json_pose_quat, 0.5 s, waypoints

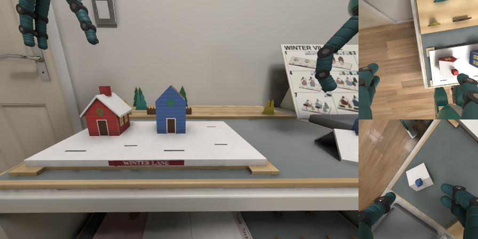R 414 -223 127, -5 -6 -100, 60 79 -8, 75, tips 0 -47 146, 12 46 147, -12 46 147. L 423 320 211, 0 0 -100, 0 -100 0, 126, tips 0 75 145, 12 -74 147, -12 -74 147. Base. Head 11 17. Camera 183 19 122, 94 19 -29, 20 -98 0
{"right": {"position": [0.414, -0.223, 0.127], "rotation": [0.015, -0.318, -0.947, 0.035], "gripper": 0.075, "thumb": [0.000, -0.047, 0.146], "index": [0.012, 0.046, 0.147], "middle": [-0.012, 0.046, 0.147]}, "left": {"position": [0.423, 0.320, 0.211], "rotation": [0.002, -1.000, 0.000, 0.002], "gripper": 0.126, "thumb": [0.000, 0.075, 0.145], "index": [0.012, -0.074, 0.147], "middle": [-0.012, -0.074, 0.147]}, "base": [0.000, 0.000, 0.000], "head": [0.200, 0.299]}

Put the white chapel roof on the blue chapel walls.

{"right": {"position": [0.414, -0.224, 0.112], "rotation": [0.006, -0.123, -0.991, 0.050], "thumb": [0.000, -0.047, 0.145]}}
